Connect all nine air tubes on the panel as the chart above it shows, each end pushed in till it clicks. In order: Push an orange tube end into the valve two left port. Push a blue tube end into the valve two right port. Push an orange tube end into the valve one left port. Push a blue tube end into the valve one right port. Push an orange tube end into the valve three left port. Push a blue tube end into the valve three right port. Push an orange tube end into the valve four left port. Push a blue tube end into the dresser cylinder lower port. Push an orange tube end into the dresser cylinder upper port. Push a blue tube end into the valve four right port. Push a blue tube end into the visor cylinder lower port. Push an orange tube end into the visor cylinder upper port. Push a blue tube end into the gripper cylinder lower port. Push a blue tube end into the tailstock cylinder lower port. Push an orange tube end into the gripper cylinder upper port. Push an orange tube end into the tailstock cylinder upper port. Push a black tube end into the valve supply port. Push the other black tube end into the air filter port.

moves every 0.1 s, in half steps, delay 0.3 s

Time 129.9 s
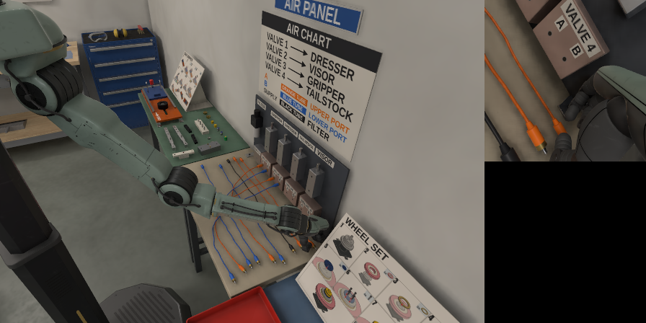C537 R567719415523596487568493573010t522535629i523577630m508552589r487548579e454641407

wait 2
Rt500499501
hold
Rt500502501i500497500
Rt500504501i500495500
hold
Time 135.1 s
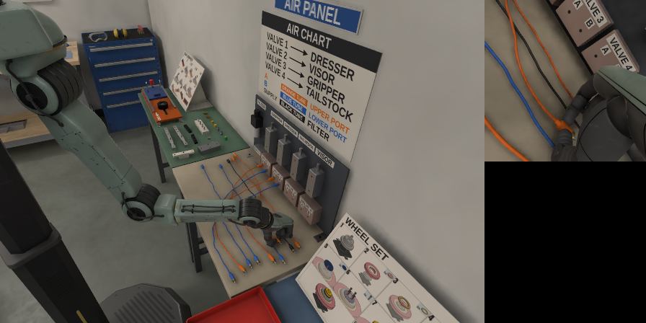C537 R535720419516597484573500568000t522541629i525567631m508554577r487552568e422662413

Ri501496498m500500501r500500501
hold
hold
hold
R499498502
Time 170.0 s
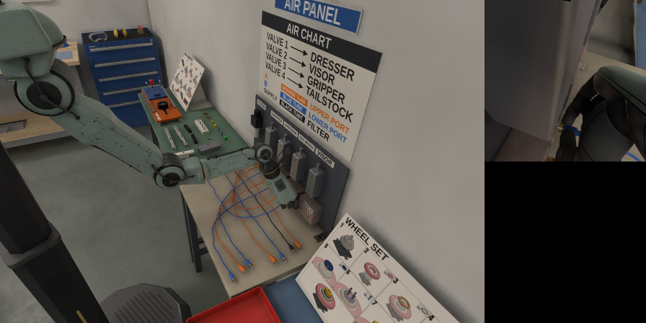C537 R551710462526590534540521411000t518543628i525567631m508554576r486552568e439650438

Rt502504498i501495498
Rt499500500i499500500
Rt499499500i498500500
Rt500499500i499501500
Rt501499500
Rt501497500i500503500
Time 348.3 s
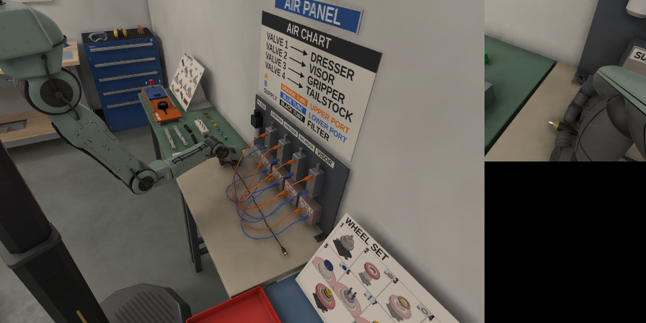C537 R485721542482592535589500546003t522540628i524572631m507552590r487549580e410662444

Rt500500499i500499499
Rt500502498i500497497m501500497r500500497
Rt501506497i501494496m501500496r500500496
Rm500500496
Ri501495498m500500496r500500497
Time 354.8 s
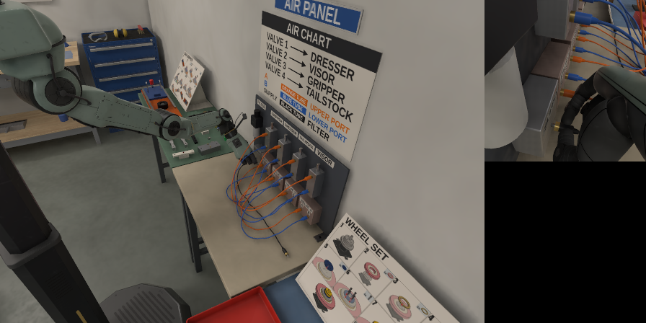C537 R515710532542588522532509406000t520543628i525567631m508554576r487552568e430631482

R512496505t506516492
R506498500
R504498499
hold
R504498501
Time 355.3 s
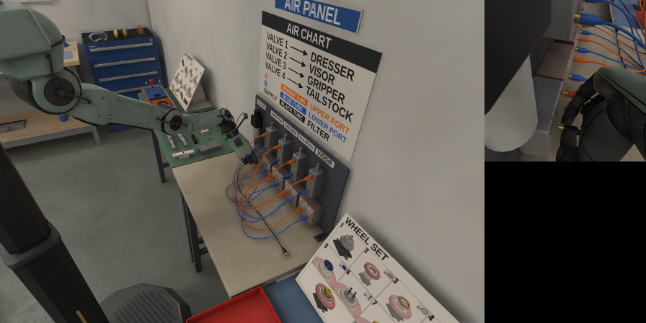C537 R517710533542588523532509406000t518543627i525567631m508554576r487552568e432627484

hold
R502498501
hold
hold
R502496499
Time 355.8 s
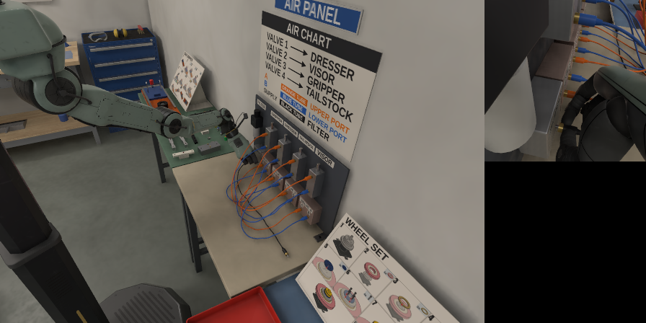C537 R516710533542588523532509406000t518543628i525567631m508554576r487552568e431630482

hold
R504496501
R507496502
R512496505
R517496507
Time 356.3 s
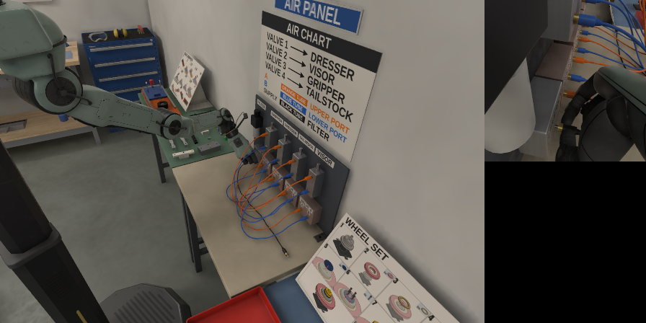C537 R516710533542588523532509406000t518543628i525567631m508554576r487552568e431630482

R521494508
R523494508
R523494506
R515496502
hold
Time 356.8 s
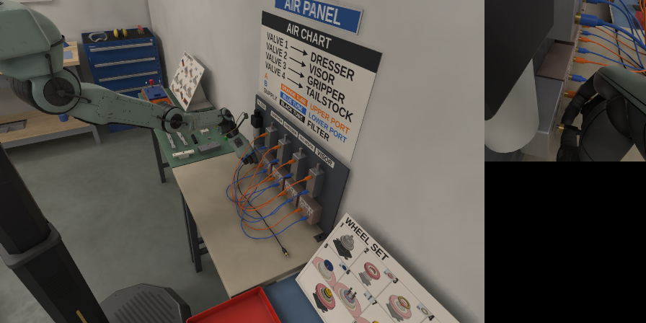C537 R517710533542588523532509406000t517543627i525567631m508554576r487552568e434622486

R513498502
R511498503
R508498500
R506496500
hold
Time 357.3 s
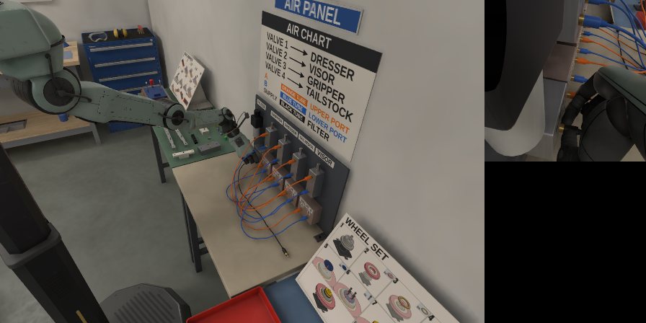C537 R518710533542588523532509406000t517543627i525567631m508554576r487552568e434623486

hold
R506498500t506512494i502487492
Rt502504498i501495497
Rt499500500i499500500
Rt499499500i499501500
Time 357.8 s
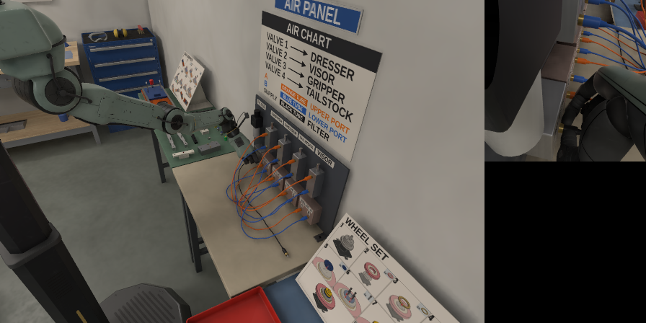C537 R517710533542588523532509406000t517543628i526567631m508554576r487552568e433626484

Rt500499500
Rt501499500i500502500
Rt501497500i500504500
Rt502493501i499510500m500499504r500498503
Rt504493501i499510500m500499507r500497507
Rt504497501i498508500m500500507r500497508
R500498500t503501501i499503500m500500507r500499507
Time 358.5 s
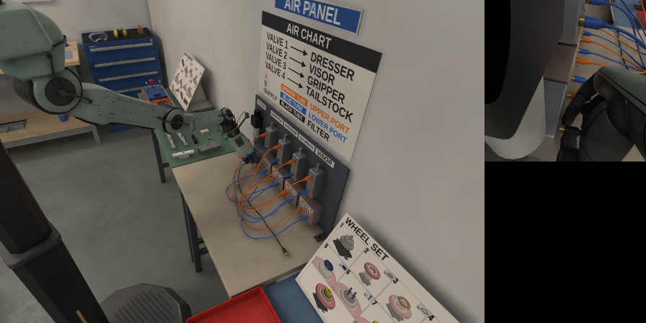C537 R518709533542588523532509406002t517540627i525569631m508554576r487552568e433626484

R496494499i500498500m500500507r500500506
R493490496t503502499i501496499m500499504r500500503
R485484492t502506497i501492497m500500498r500500498
R476480489498498501500t501508496i501491496m500500496
R467480487498494501500t500498501i499501501m500500502r500500501
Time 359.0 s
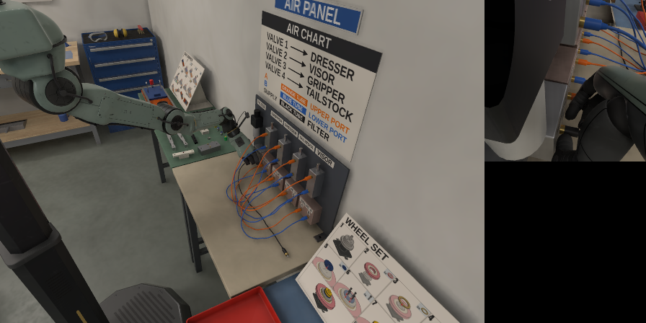C537 R518709533542588523532509406011t521536629i523579631m508553587r487549578e432628483

R461480487498492499500t500496503
R454478485498492499500m500500503
R446476481498490501500m500500501
R441474476498488501500t500499500
R437470471498486499500
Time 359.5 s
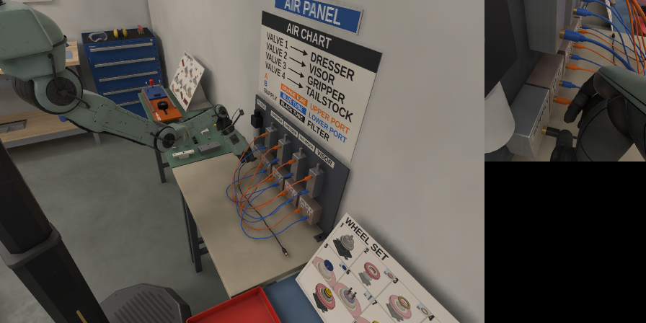C537 R511703530541588524536508407006t522538628i524574630m508552588r487549579e424642474

R437468465496486499500
R435468457496486499500
R437466450497486497500
R439466443497484497500
R443466436495484497500
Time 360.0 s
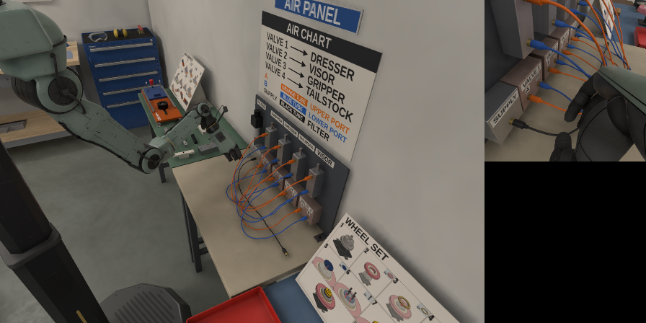C537 R494695523538589526546506412008t522536629i524576630m508552589r487549579e410656461

R450468425495484497500
R457472419496482499500
R468476414496484499500
R477480411495484497500
R487484408495484497500
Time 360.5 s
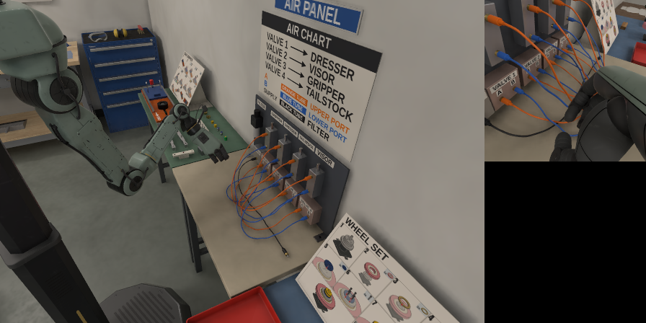C537 R477685505536588530561502421008t522536629i524576630m508552589r487549579e395667437

R497488407495484497500
R507492406496484499500
R515494406496484499500
R521498410493486498500
R525502417493486498500
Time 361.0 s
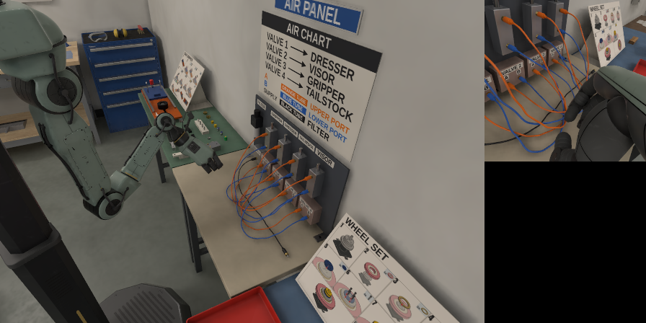C537 R472680482533589532572499431008t522536629i524576630m508552589r487549579e385670419

R529506422494486500500
R532508428494488502500
R537510430494488502500
R542514431494488500500
R544516430494488500500
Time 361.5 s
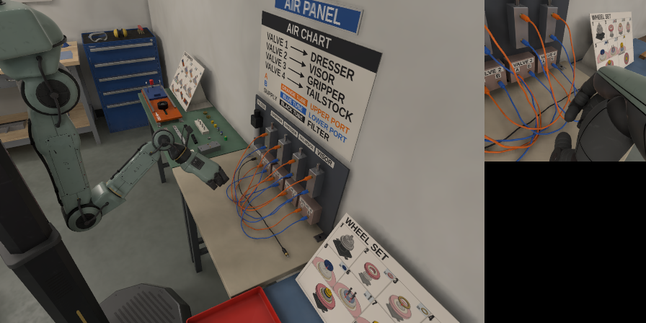C537 R479680456526591532583496444008t522536629i524576630m508552589r487549579e371669410

R548518431492488502500
R553522434492486502500
R559526434493486504500
R564530435493486504500
R569534439491484505500
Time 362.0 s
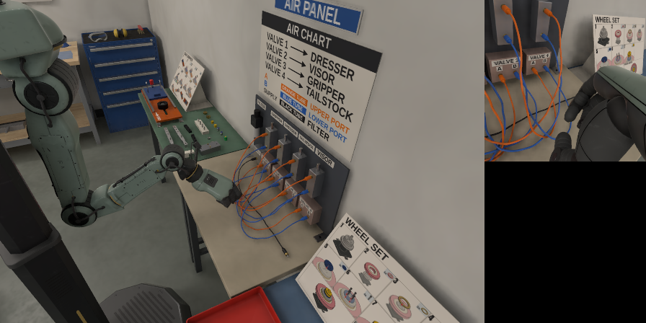C537 R490684437520593530589496455008t522536629i524576630m508552589r487549579e374670415

R573538444491484505500
R575542452493484504500
R576546460492484502500
R576550469492484502500
R575552477492484502500
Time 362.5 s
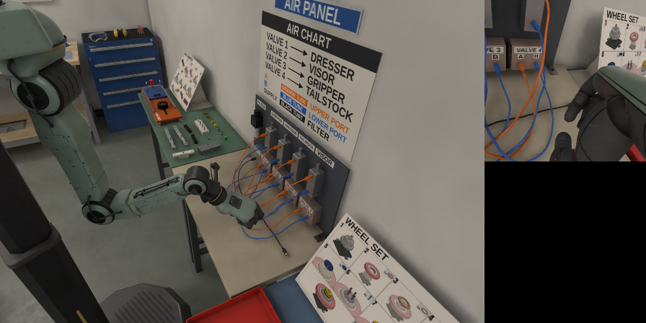C537 R506693421511596527595498469008t522536629i524576630m508552589r487549579e389670416

R570550489494486502500
R564550497496488501500
R553546503496490501500
R540538509496490501500
R524530510
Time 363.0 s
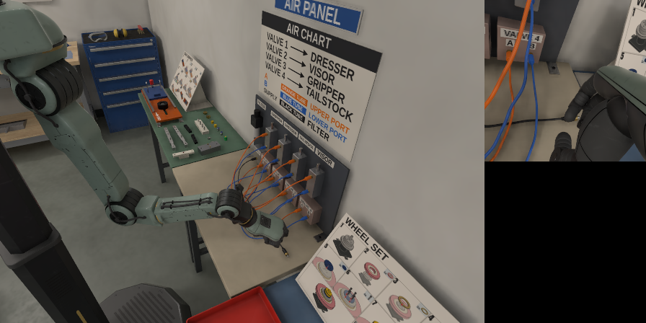C537 R526706413504597523599500485008t522536629i524576630m508552589r487549579e410666413

R511526507
R503524503499500498500
R501520502
R500512500
hold
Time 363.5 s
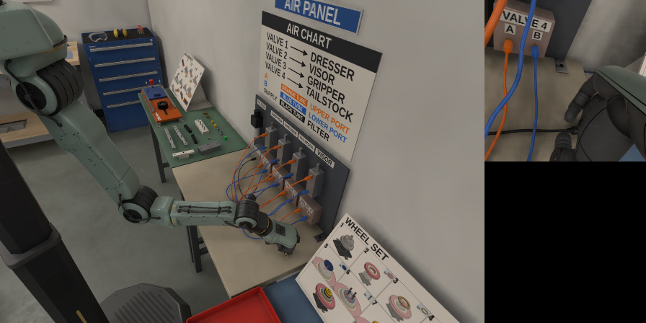C537 R536716414501598521600501492008t522536629i524576630m508552589r487549579e420663411

hold
hold
hold
R501506502
R500510500
R500508500
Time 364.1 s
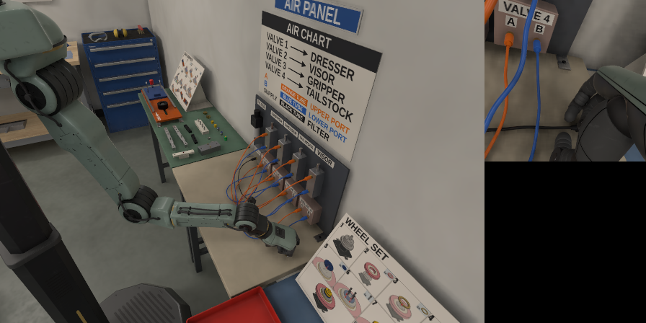C537 R536719414501598521600500492008t522536629i524576630m508552589r487549579e420663411

hold
R500500500
hold
R496500499
R481500491
R465500481
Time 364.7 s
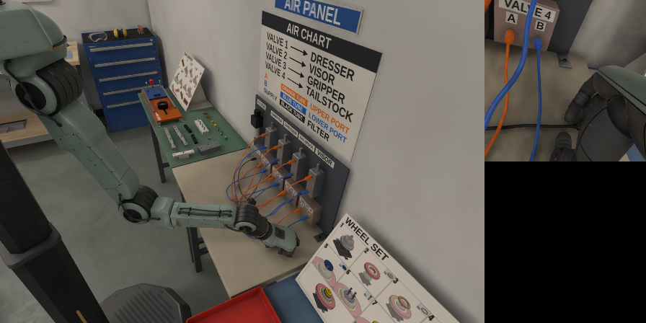C537 R536721414501598521600500492008t522536629i524576630m508552589r487549579e420663411

R451500475
R442500474
R439500472
R439500472
R439502472
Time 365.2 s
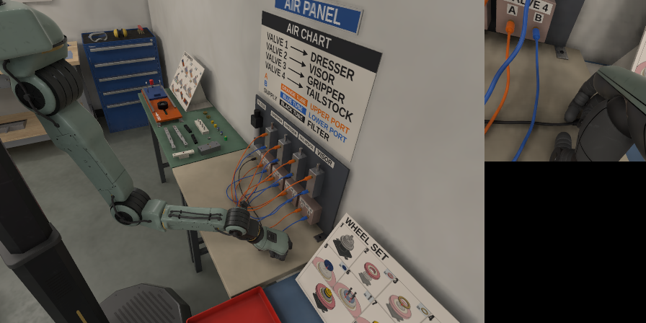C537 R527721409502598521600500492008t522536629i524576630m508552589r487549579e413665411

R441502472
R441500472
R441500470
R441500470
R446498474
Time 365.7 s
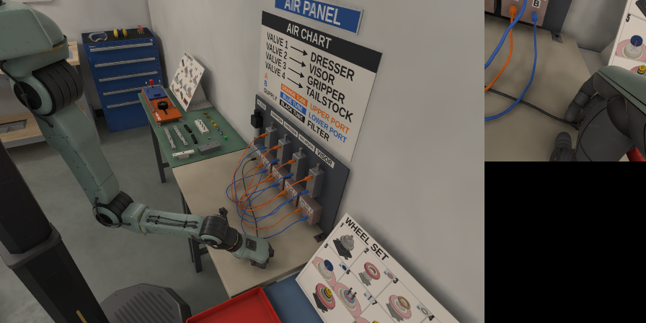C537 R511721402502598521600500492008t522536629i524576630m508552589r487549579e398669412

R466486483
R486476494
R499472498
R502476501
R502484501
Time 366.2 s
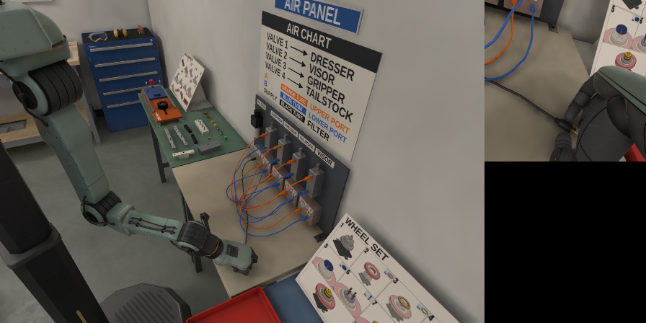C537 R498718395502598521600500492008t522536629i524576630m508552589r487549579e387670415

hold
hold
hold
R501500502500506500500t500497500i500504500
R500498500499514498500t500493500i499507500
R498498501499522498500
